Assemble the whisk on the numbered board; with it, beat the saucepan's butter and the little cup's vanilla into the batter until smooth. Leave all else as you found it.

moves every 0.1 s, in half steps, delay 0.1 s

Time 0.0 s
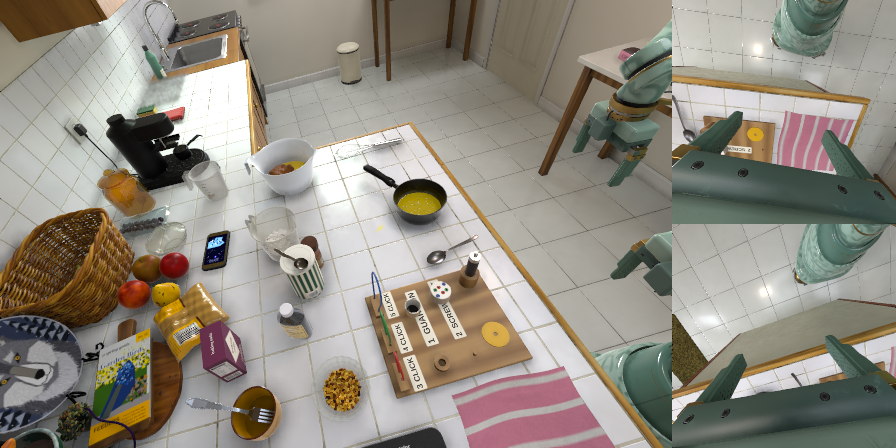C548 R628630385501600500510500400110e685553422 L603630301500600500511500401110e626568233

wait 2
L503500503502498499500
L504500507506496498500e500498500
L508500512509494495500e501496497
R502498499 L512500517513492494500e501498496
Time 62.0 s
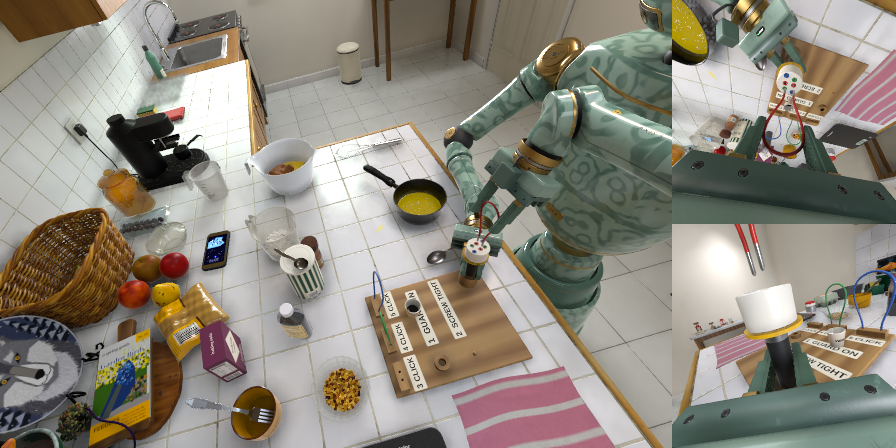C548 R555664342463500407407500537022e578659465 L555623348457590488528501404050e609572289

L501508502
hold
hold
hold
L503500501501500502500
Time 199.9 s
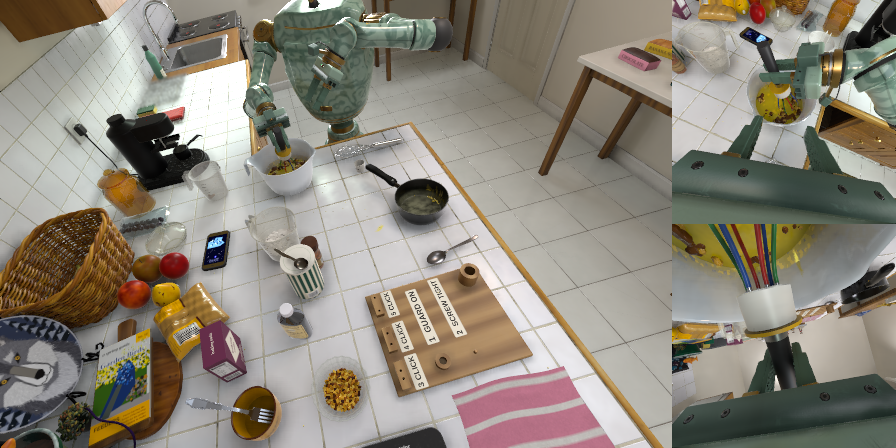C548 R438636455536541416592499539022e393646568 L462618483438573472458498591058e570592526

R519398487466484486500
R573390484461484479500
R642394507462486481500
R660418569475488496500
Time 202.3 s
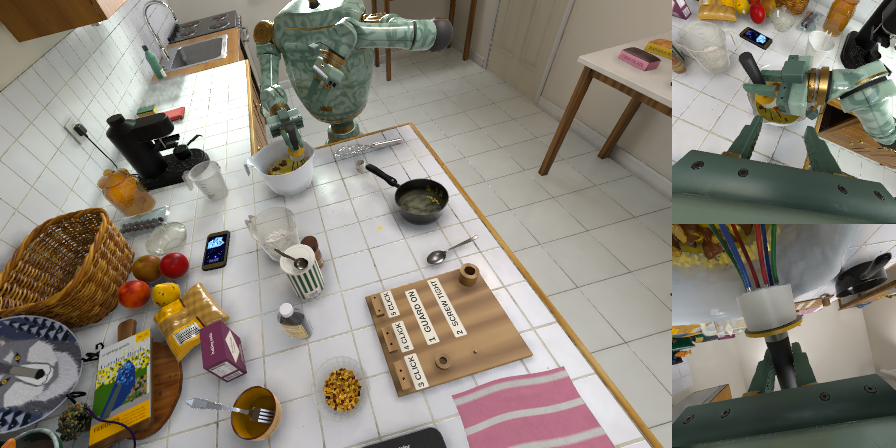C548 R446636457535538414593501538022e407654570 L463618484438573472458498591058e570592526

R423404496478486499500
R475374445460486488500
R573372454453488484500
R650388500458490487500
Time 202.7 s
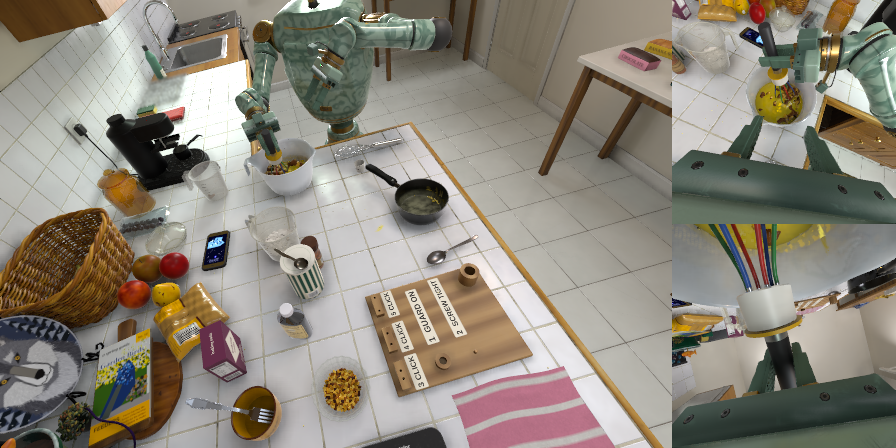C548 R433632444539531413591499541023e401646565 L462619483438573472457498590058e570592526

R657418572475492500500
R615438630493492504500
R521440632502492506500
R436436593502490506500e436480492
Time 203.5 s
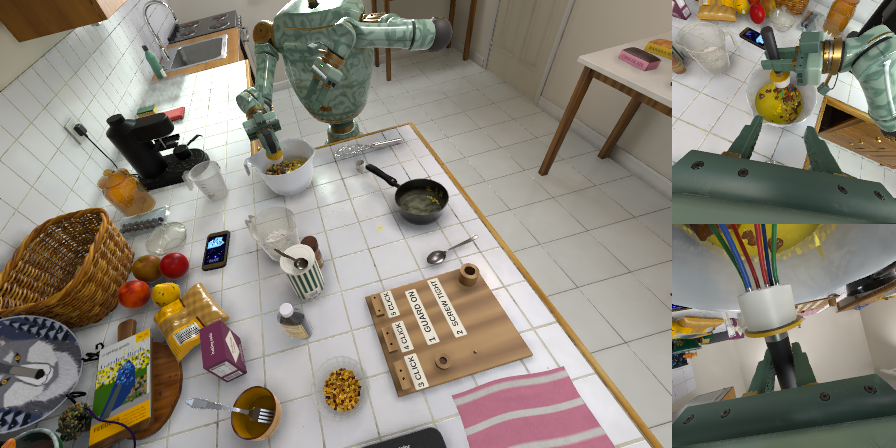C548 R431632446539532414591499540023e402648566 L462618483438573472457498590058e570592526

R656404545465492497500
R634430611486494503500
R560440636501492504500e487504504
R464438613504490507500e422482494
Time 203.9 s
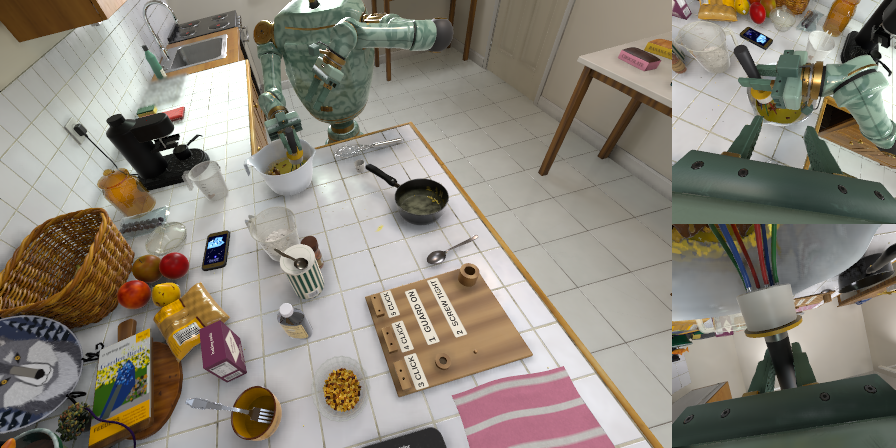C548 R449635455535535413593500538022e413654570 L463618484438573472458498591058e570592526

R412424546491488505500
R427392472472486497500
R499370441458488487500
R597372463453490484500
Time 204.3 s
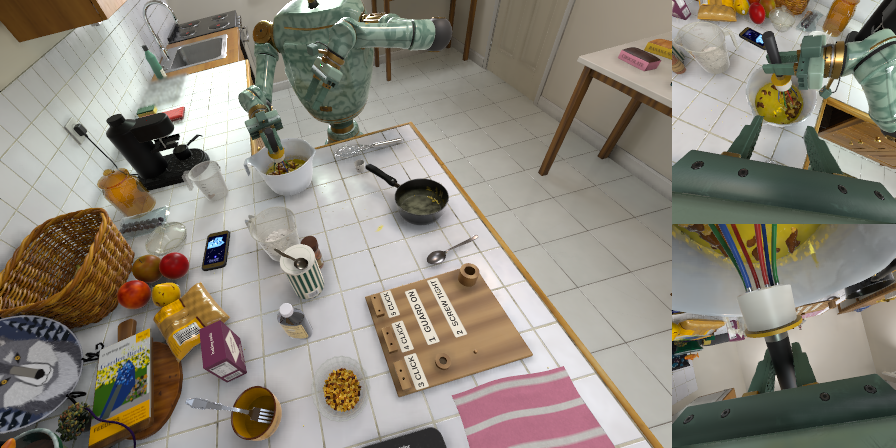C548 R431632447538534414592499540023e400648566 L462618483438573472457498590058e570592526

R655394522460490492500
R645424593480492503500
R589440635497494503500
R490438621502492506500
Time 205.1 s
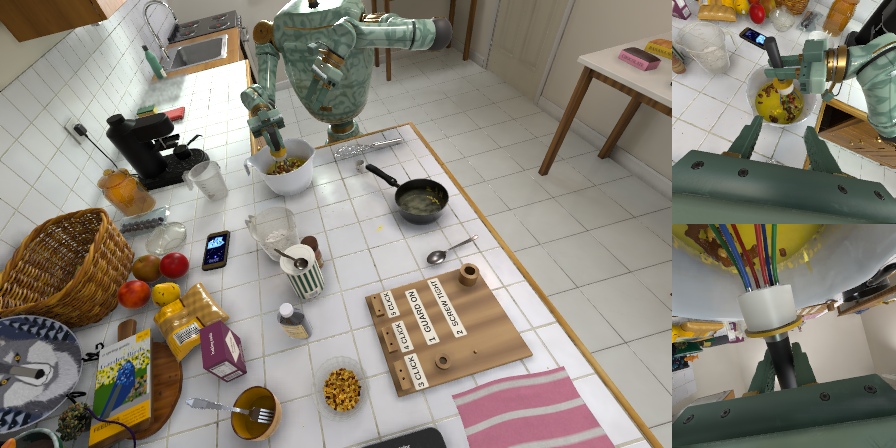C548 R431633449538535415592499540023e403650567 L462618484438573472457498590058e570592526

R637380492452492489500
R650410564470492499500
R620434624492494503500e524506502
R529440632502492506500e465500503
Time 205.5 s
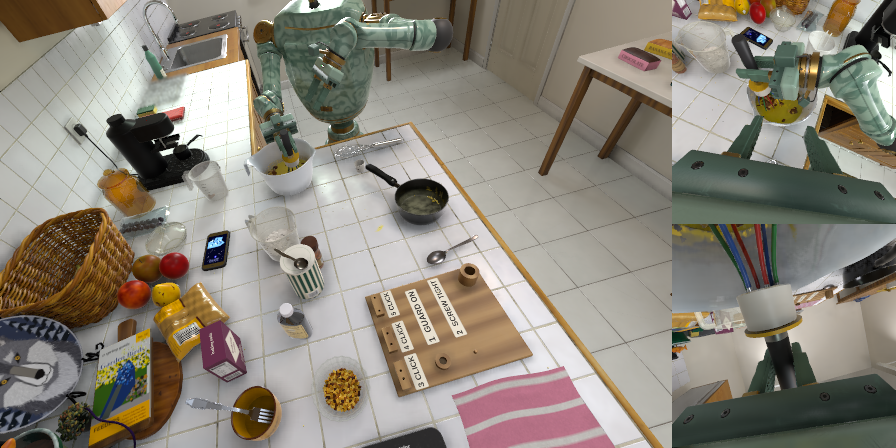C548 R449634451536532413592501538023e414653568 L463619483438573472458498591058e570592526

R436436597501490508500
R410414526486488503500
R439382457466488494500
R520368441454488488500
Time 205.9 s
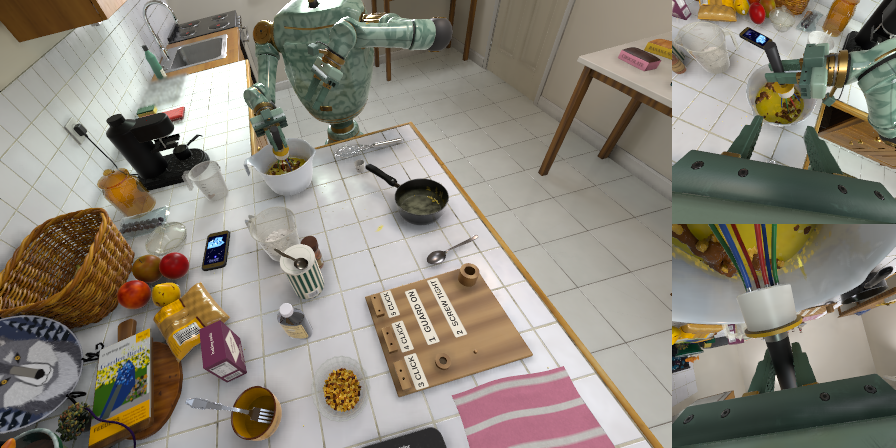C548 R431634452537537415592499540023e401650568 L462618484438573472457498591058e570592526

R614372470451490485500
R654400537463492496500
R637426608484494503500
R571440637499494504500e496510506
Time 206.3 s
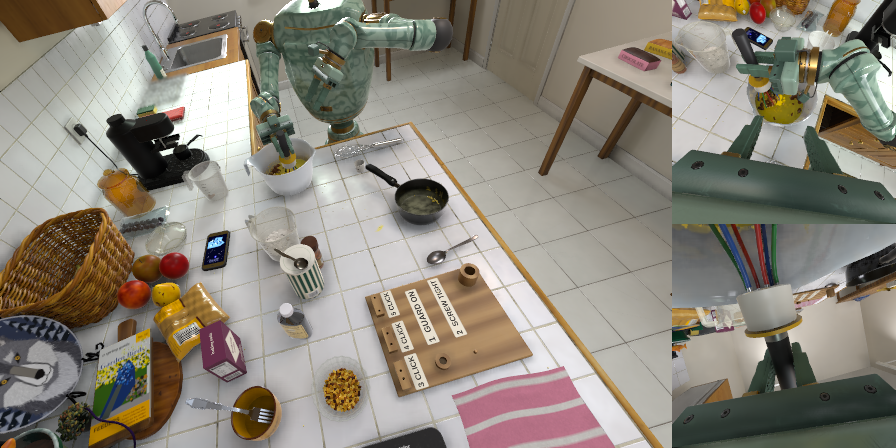C548 R448634448536531412592501538023e413652568 L463619483438573472458498591058e570592526

R474436616502490506500
R413426555493488504500
R423394477474486498500
R489370441458488489500
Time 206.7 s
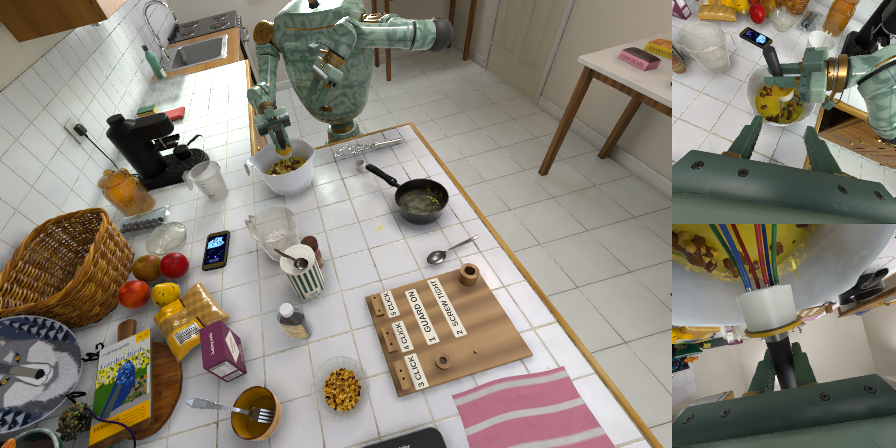C548 R432634454537538415592499540023e400651569 L462618484438573472458498591058e570592526

R590370459451490485500
R652392514457492491500
R647422588477494501500
R598436630495494504500
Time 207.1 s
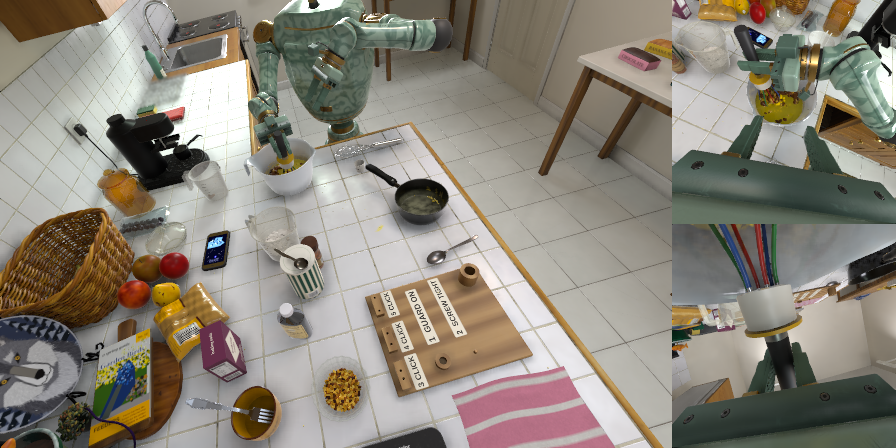C548 R447633447536529412592500538023e412651567 L463619483438573472458498591058e569592526

R511430602498490507500
R448422553496488506500e446452470
R453418530491490503500
R498418530
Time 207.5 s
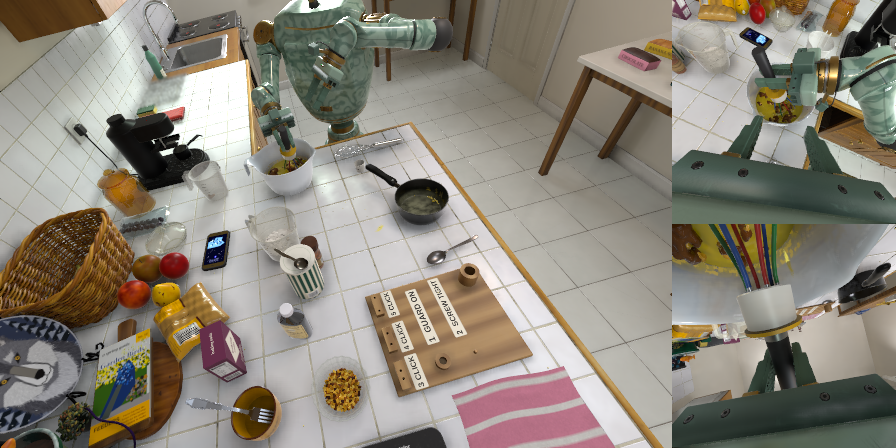C548 R438636455536541416592500539023e407653569 L462619483438573472458498591058e570592526

R526416533479492501500
R528416533
hold
hold
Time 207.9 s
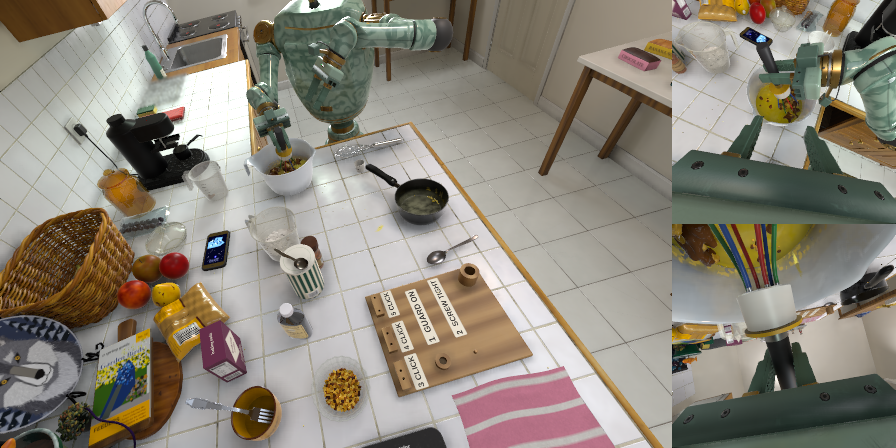C548 R438635455535542416592500539023e407653569 L463618483438573472458498591058e570592526

hold
hold
hold
R545408521469492496500
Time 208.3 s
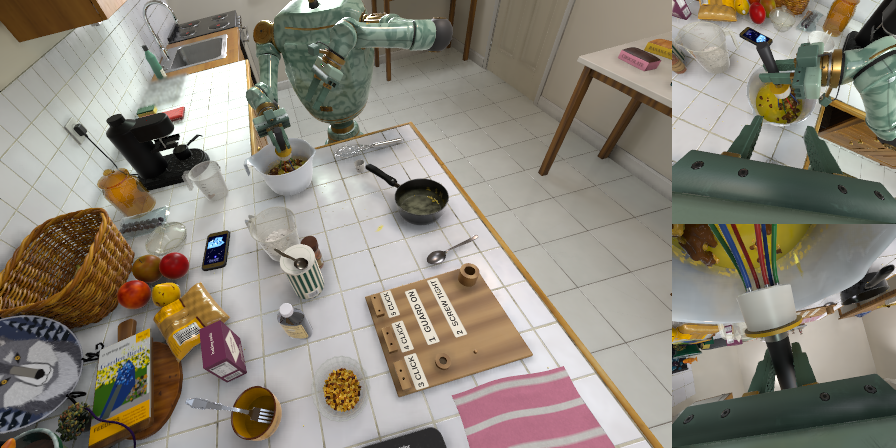C548 R438635455535542416592500539023e407653569 L463618483438573472458498591058e570592526

R561398505460490492500
R559382476452488489500
R542370463454488484500
R502392512473492494500
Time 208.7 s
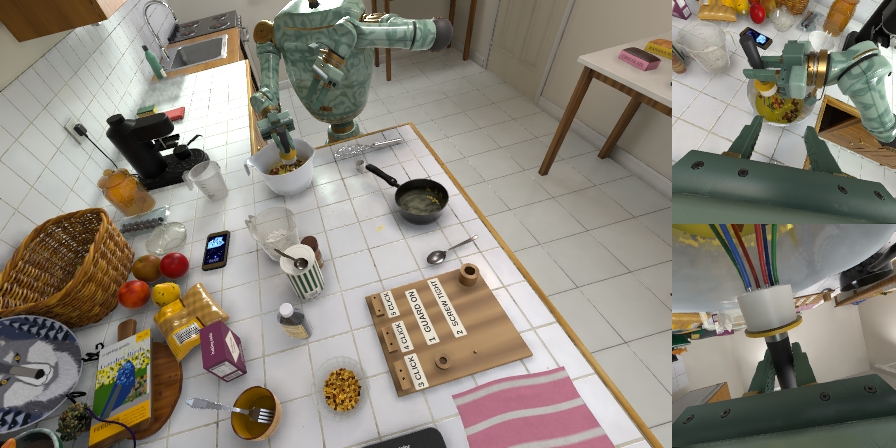C548 R443631443539528412591500541023e410648565 L463618483438573472457498590058e570592526

R480424585492494507500
R503438636501494508500
R544436637498492507500
R570418565481490500500
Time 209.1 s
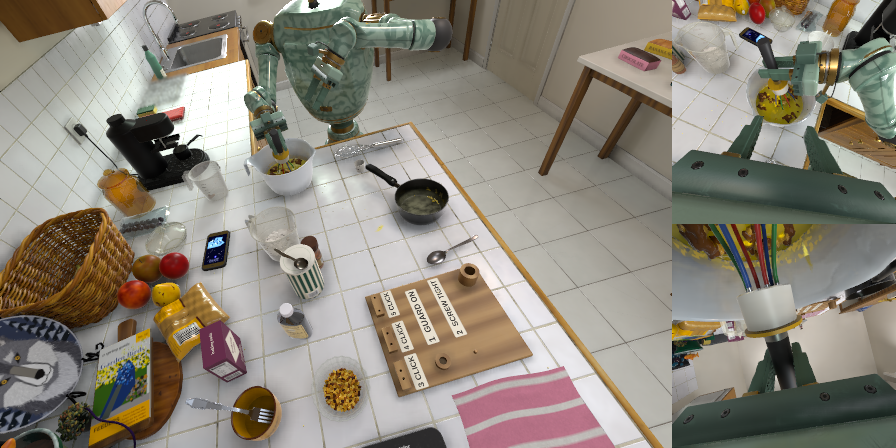C548 R437636458535540415592500538023e405655571 L462618484438573472458498591058e570592526

R572392482461488492500
R542376442455488486500
R509372444460490482500
R492394509475490494500
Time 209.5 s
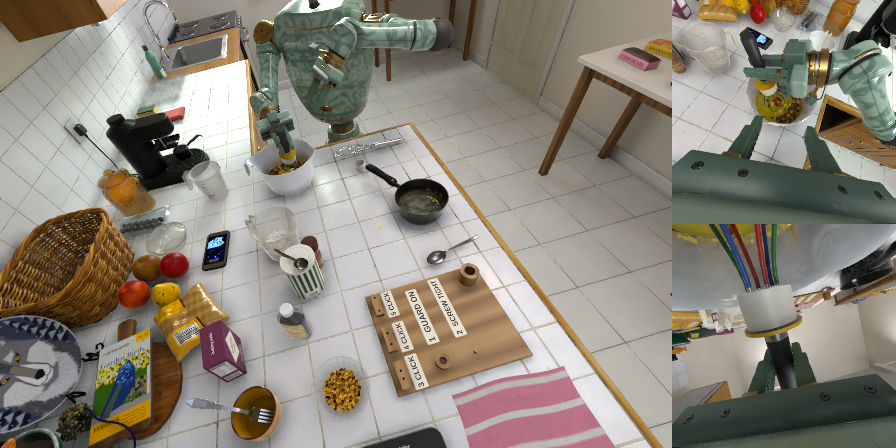C548 R440631443539528412591499541023e408647565 L463619483438573472457498590058e570592526

R502422588492492507500
R544438637499494509500
R586436642497494505500
R586420575480490498500
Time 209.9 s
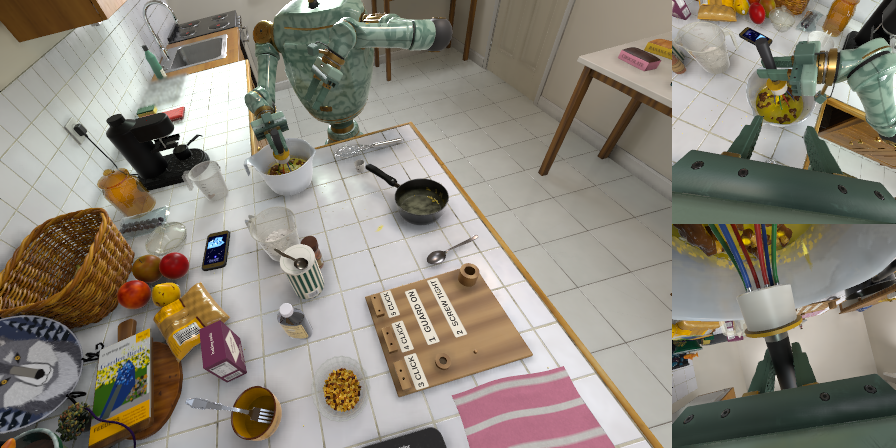C548 R440636458535540415593501538023e405655570 L462618484438573472458498591058e570592526

R557394487463486491500
R508378442460486486500
R470374447465488482500
R481400513477490495500
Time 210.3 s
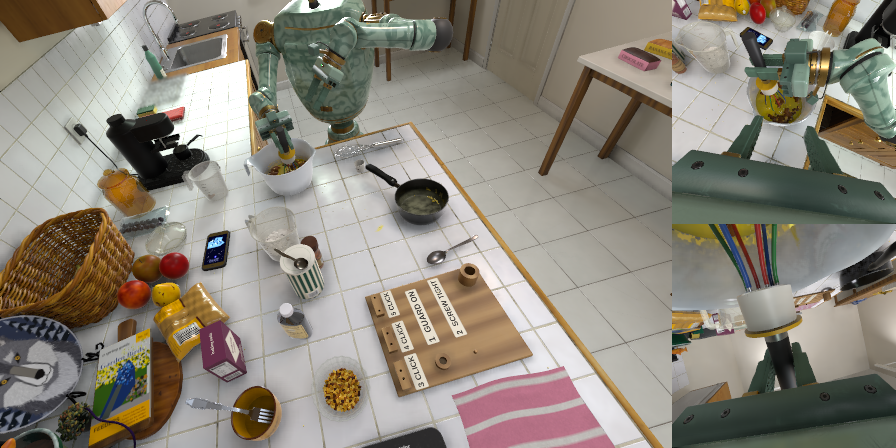C548 R437632443539529413591500541023e404647565 L463619483438573472457498590058e570592526

R526426590492492507500
R589436633496494506500
R627430628492492501500
R599414562477488495500
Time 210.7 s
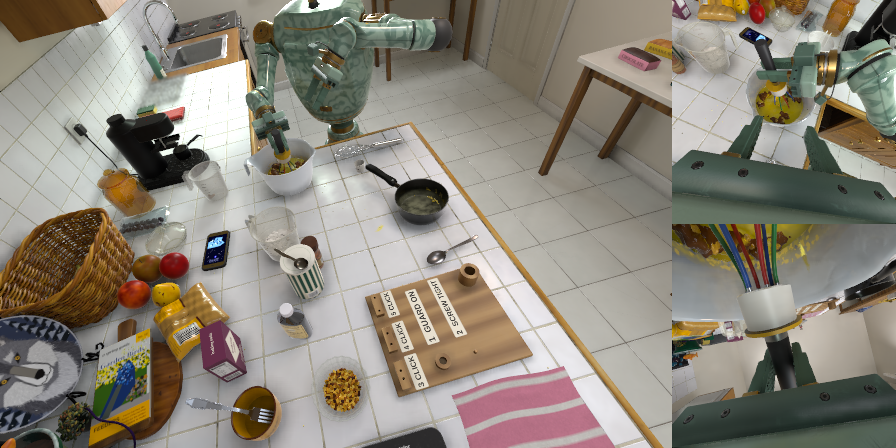C548 R443636457535539415592500538023e405654570 L462618484438573472458498591058e570592526

R536394488463486491500
R470386455464486487500
R438388466473488488500
R479406526482490497500
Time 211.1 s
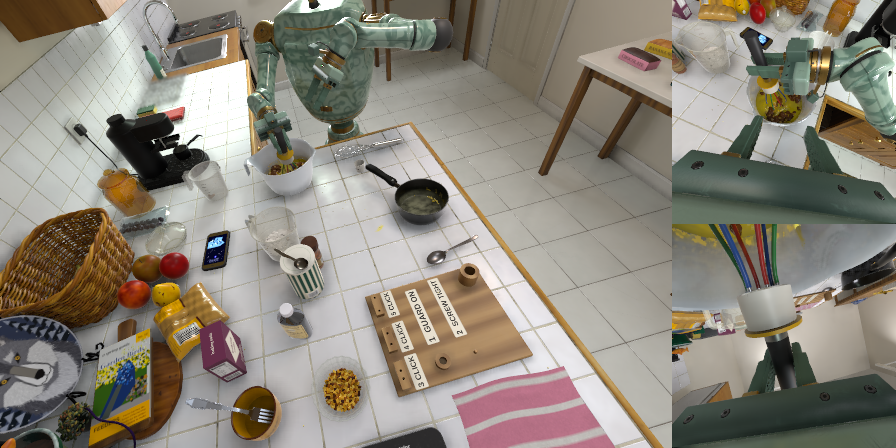C548 R434633444539531413591500541023e400646565 L462619483438573472457498590058e570592526

R556426593491492505500
R630430617491492503500e547506495
R661422602484490497500
R605408549473488494500
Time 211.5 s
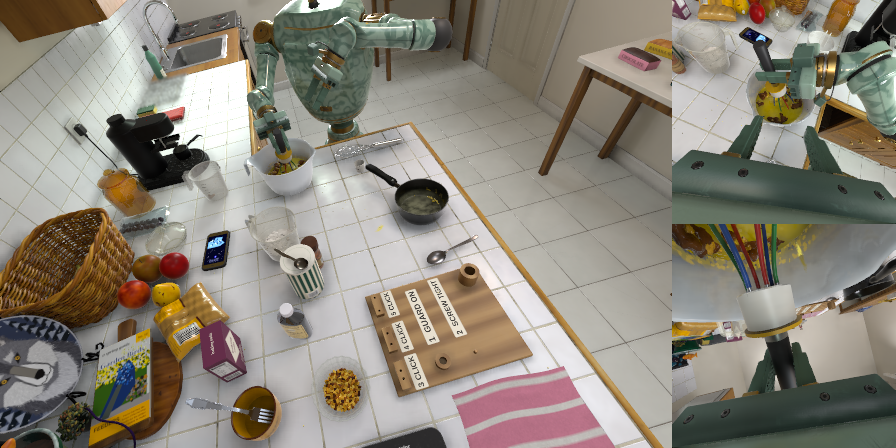C548 R445635456536537414592500539023e406653569 L462618484438573472458498591058e570592526

R515398495465486491500
R439396476471486489500
R413402493480488492500
R480414542487490500500
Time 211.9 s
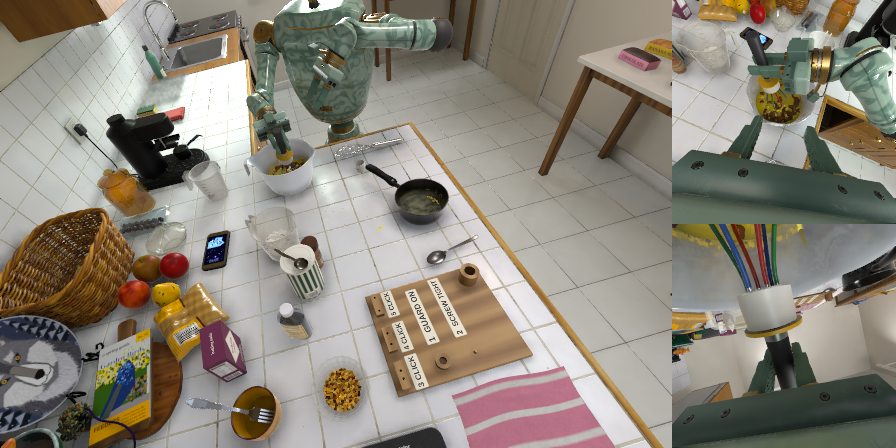C548 R436633447538532413591500540023e402649567 L462619483438573472457498590058e570592526

R582424587491490503500
R659422592484490501500
R678412571475488494500
R604404535468486492500
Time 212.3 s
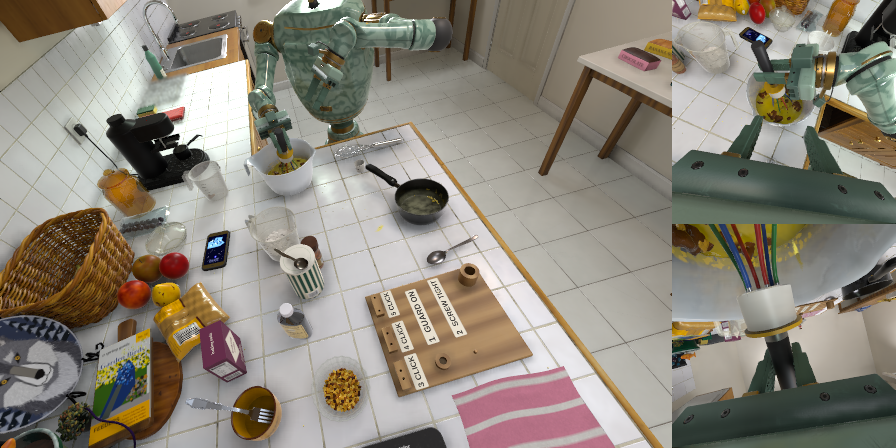C548 R447634454536535414592500539023e406651568 L463618484438573472458498591058e570592526

R497402505470486491500
R422408507481488494500
R411416530491488499500
R496422558492488501500
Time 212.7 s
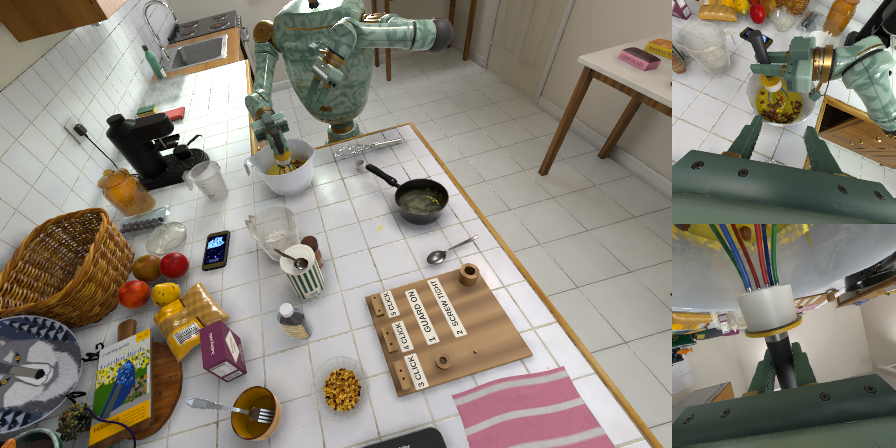C548 R430634448537535414592500539023e395647567 L462619483438573472458498591058e570592526

R608422576485488501500
R677414563476488498500
R681404536465486491500
R593404519467484490500
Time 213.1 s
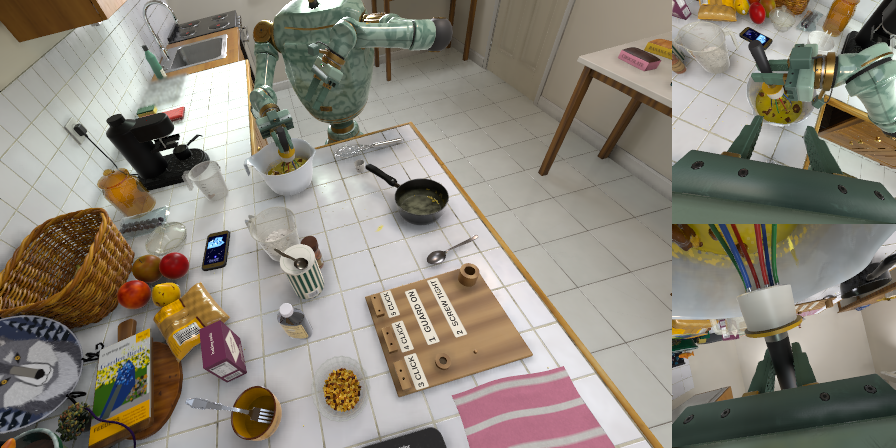C548 R448633451537533413592500539023e405649567 L463618484438573472457498590058e570592526

R484412520
R421422541489488497500
R424428568498488501500
R517424575494486502500
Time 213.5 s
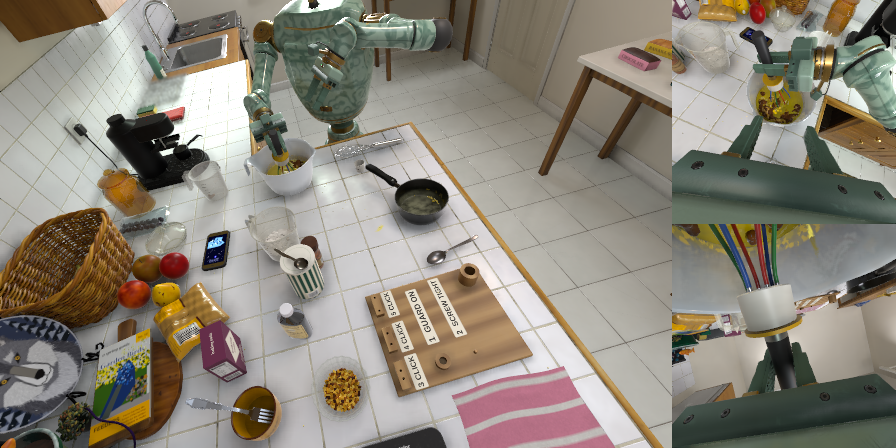C548 R430635451536537414592500539023e393648569 L462619483438573472458498591058e569592526

R622418561483486499500
R676408529468486494500
R668396503460486488500
R577404510468486487500
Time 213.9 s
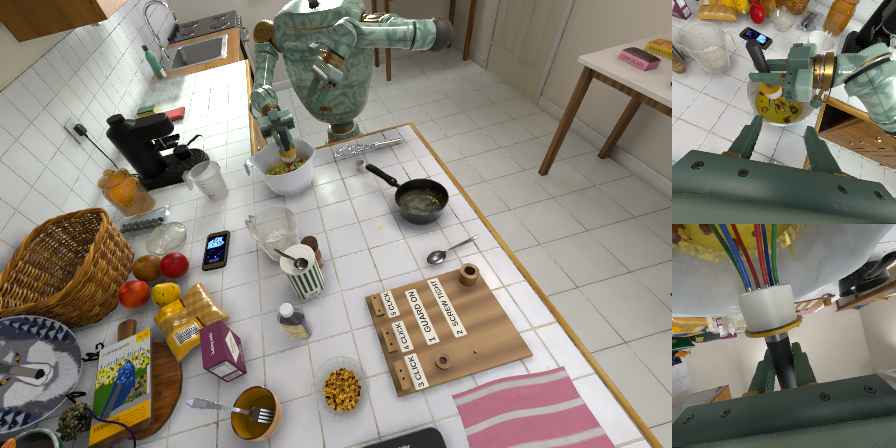C548 R448632449538531413592501540023e404648566 L463618483438573472457498590058e570592526

R479418537483486493500
R432434575496488499500
R450438603502488506500
R537430587
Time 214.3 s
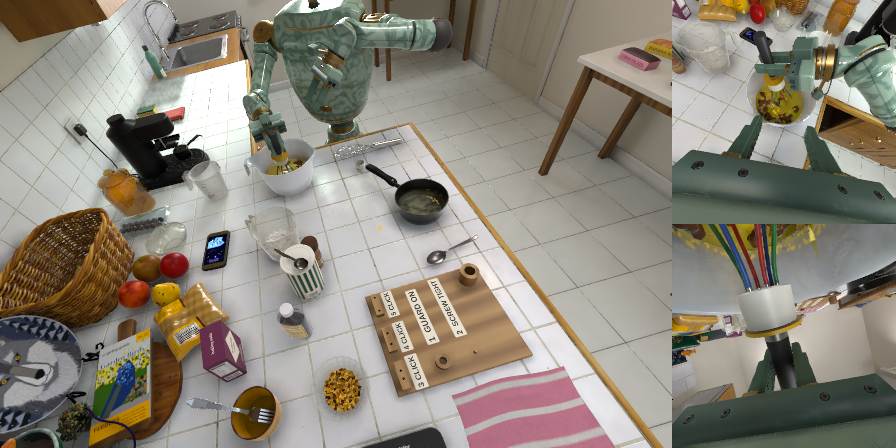C548 R430636453536538415592500539023e391648569 L462619483438573472458498591058e569592526

R624414543480484496500
R657400498465484489500
R639392475458484482500
R561404505470486487500
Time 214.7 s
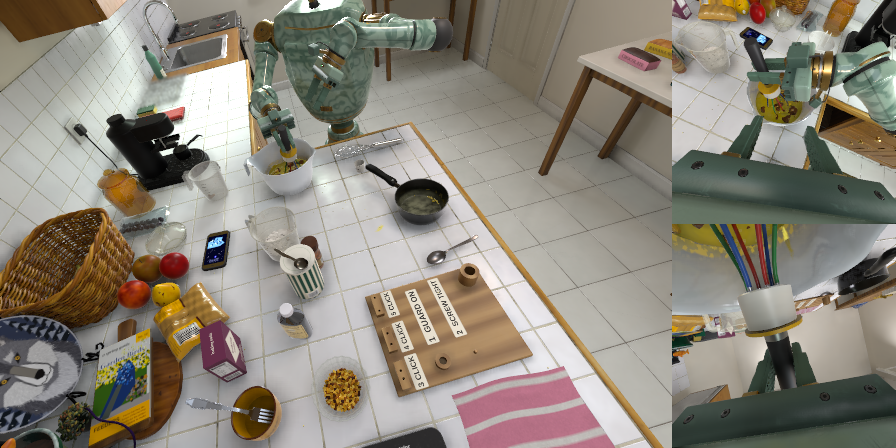C548 R447632447539529413591500541023e403646565 L463619483438573472457498590058e570592526

R479424556488488496500
R455442606501488502500
R489444630504488507500
R560430592492486503500
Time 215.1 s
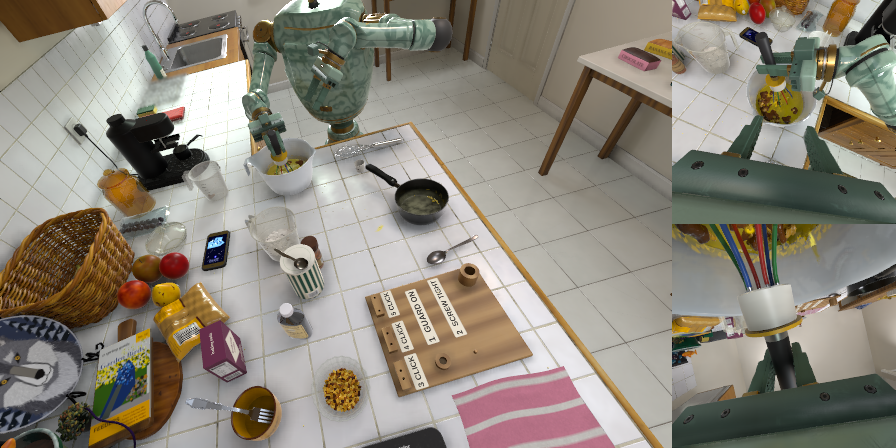C548 R432636455535539415592500539023e391649570 L462618484438573472458498591058e569592526

R621412527475484494500
R615402491465484489500
R575404490461486486500
R544410511468488485500
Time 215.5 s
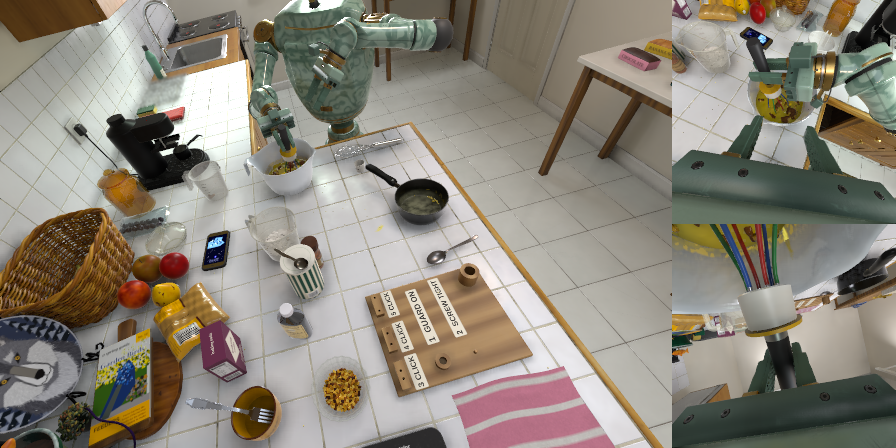C548 R443632449539530413591501541023e399647566 L463619483438573472457498590058e570592526

R542414532
R551414546480486492500
hold
R559412550
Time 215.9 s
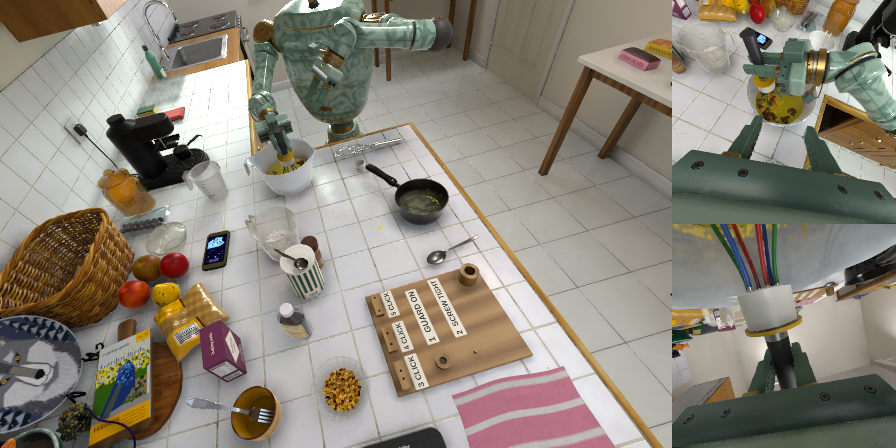C548 R441632447538527412592500540023e399647566 L463618483438573472458498591058e570592526

hold
hold
hold
R585426577487486500500
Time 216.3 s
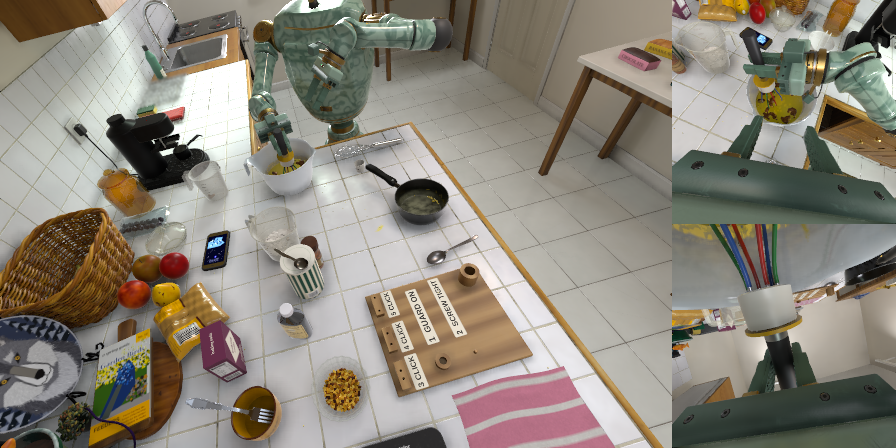C548 R441633446538527412592500539023e399647566 L462618483438573472458498591058e570592526

R596442603497488505500
R541448609504488507500
R468444589503486508500
R446420522487486498500
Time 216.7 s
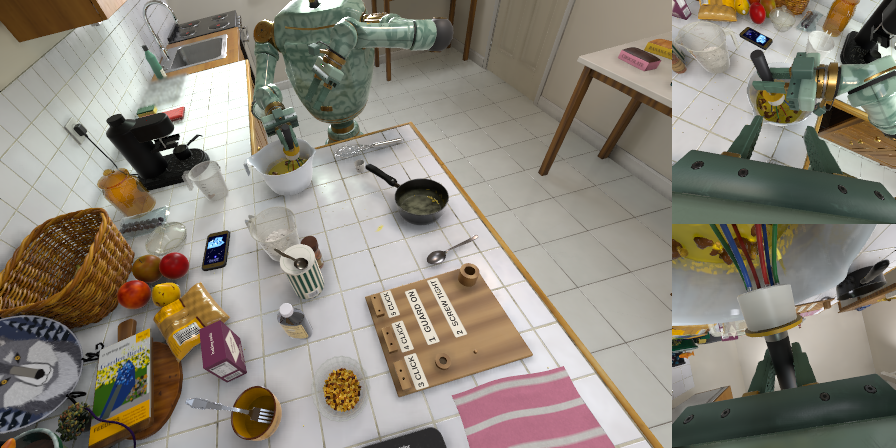C548 R439636458535540415592500538023e395651570 L463618484438573472458498591058e570592526

R478390459470484485500
R568382452459484480500
R653390491458488482500
R671416563472490497500
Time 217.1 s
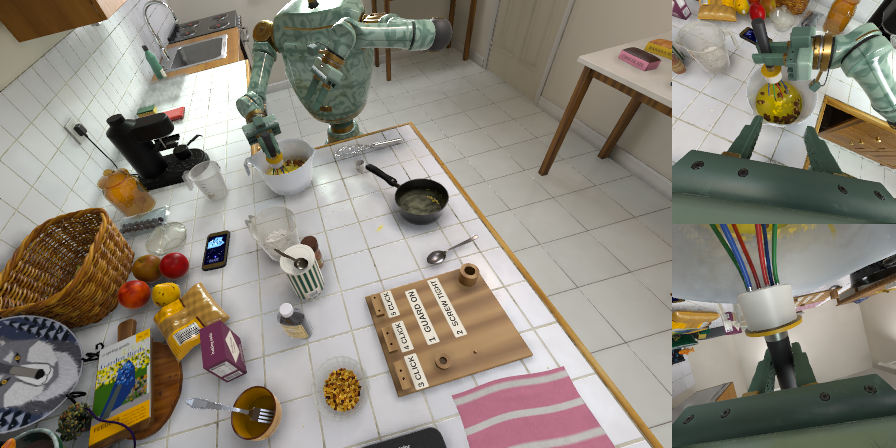C548 R438632442538528412592500540023e400644564 L462619483438573472457498590058e569592526

R640438628492490503500
R553446638503488503500e498510507
R458446609504486507500
R424426536492486501500
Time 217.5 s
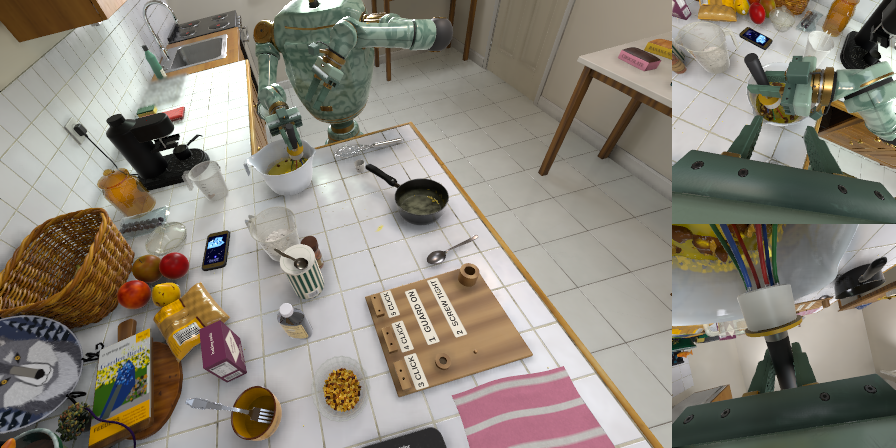C548 R442636458535539415593500538023e401653570 L463618484438573472458498591058e570592526

R446396463472484491500
R530376446459486484500
R625378475454490482500
R667402539465490495500
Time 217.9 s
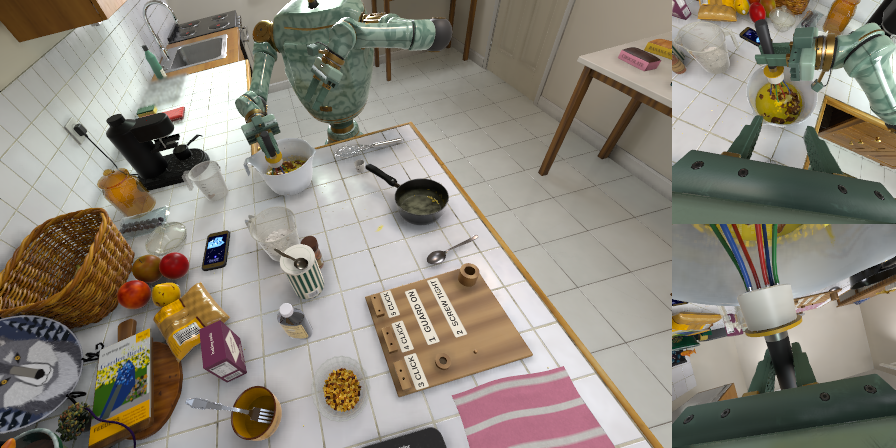C548 R436632443538528412592499540023e401646565 L462619483438573472457498590058e569592526

R646430609484490503500
R575444637501490504500
R478444617504490507500
R423434560496488506500e430462486
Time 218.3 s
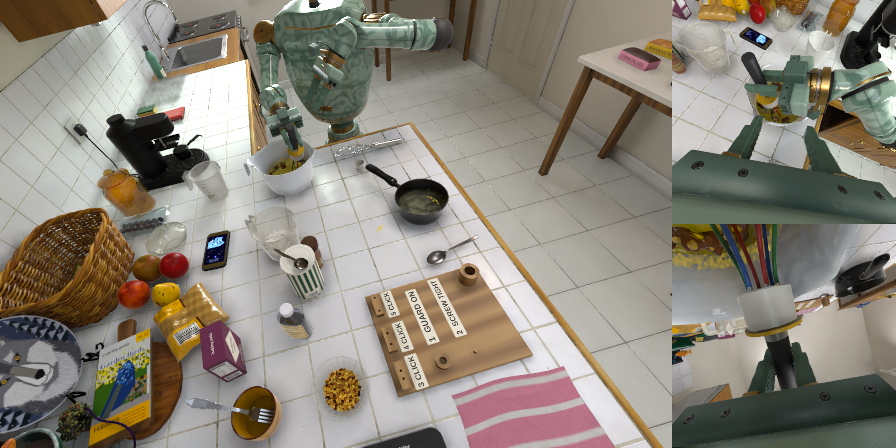C548 R444636458535538414593500537023e405654570 L463618484438573472458498591058e570592526

R430404486478484497500e452424457
R487376443460484486500e497402435
R585372459453488484500e552416436
R652388508456492489500
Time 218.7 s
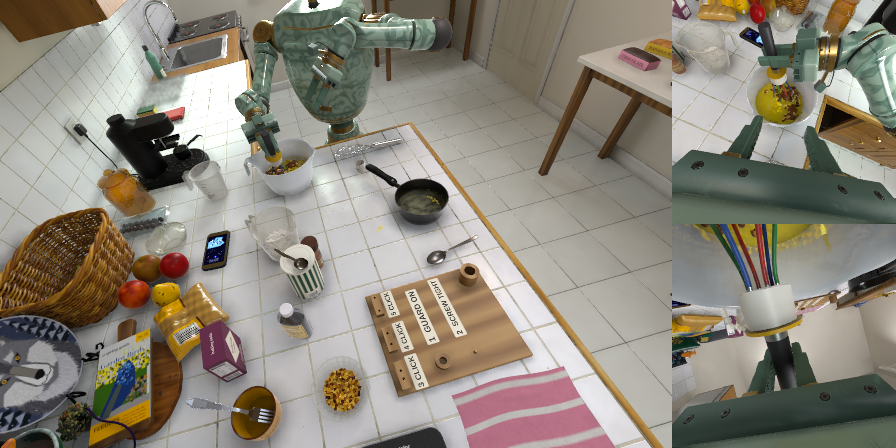C548 R433632444539530413591499540023e401646565 L462619483438573472457498590058e570592526

R656418581475492500500
R610438632495492504500
R512440629502492506500
R430440587502490506500
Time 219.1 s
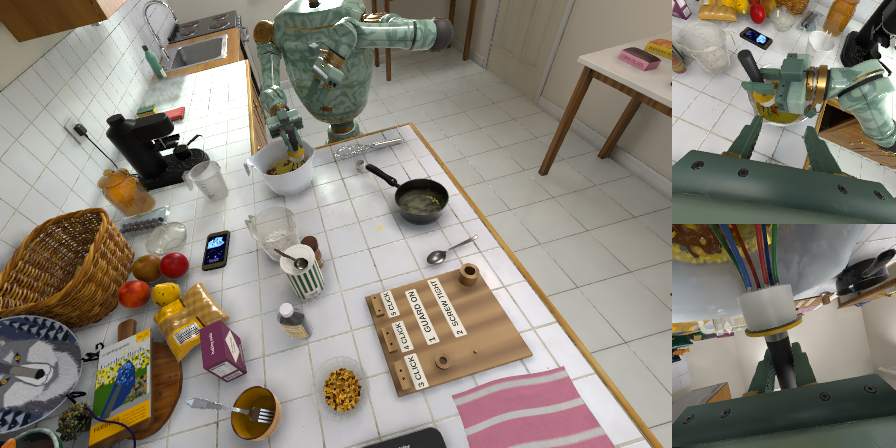C548 R447635457535536413593501538023e410655570 L463618484438573472458498591058e570592526

R415416510484488501500
R449382449464486493500
R539368447453488486500
R632374483453492486500
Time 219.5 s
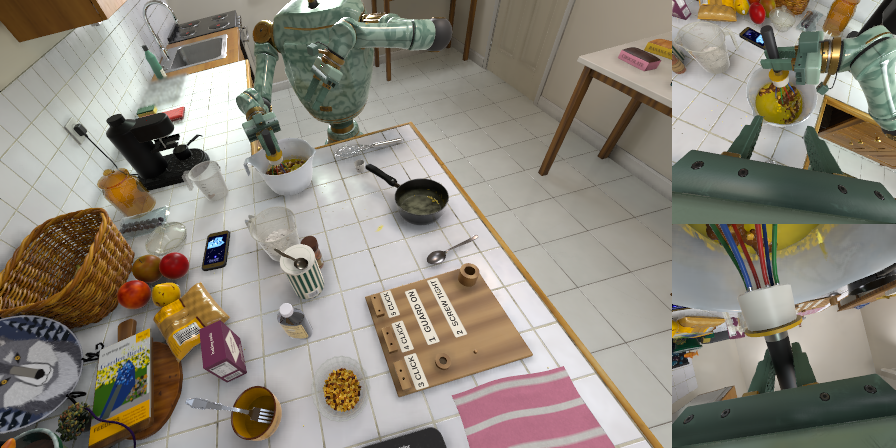C548 R431632445538532413592499540023e401647566 L462619483438573472457498590058e570592526

R660404550467492496500e586474473
R634432616488494502500e562510502
R547442634500492506500e505512509
R450442608503492508500e442490496
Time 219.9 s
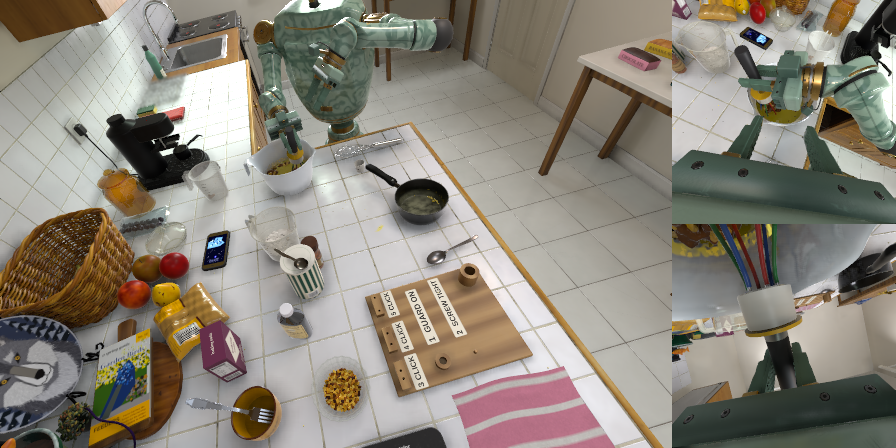C548 R449635455535535413593501538023e414655570 L463618484438573472458498591058e570592526

R406426540491490503500e416454471
R423392467470488498500e437412443
R494368437454490488500
R590366461451492485500
